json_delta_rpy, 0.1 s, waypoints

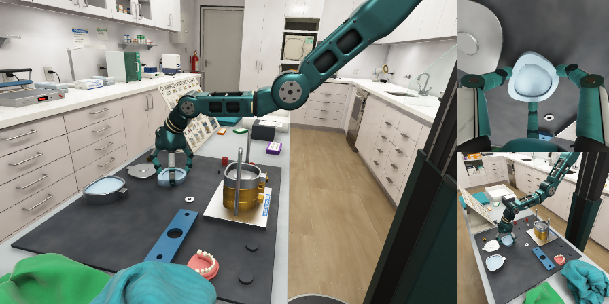R 628 62 911, 0 0 -100, -100 0 0, 80, tips 0 -46 152, 44 25 152, -42 24 152. Base. Camera 253 690 1287, 27 -89 -38, -95 -31 5

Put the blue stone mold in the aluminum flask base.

{"arm": {"position": {"x": -0.2, "y": -0.1, "z": 2.6}, "rotation": {"roll": 0.0, "pitch": -0.1, "yaw": 0.0}, "grip": 0.44, "thumb": {"thumb_x": 0.0, "thumb_y": 32.8, "thumb_z": -11.2}, "index": {"index_x": -44.1, "index_y": -25.5, "index_z": -18.7}, "middle": {"middle_x": 42.6, "middle_y": -24.2, "middle_z": -19.6}}}
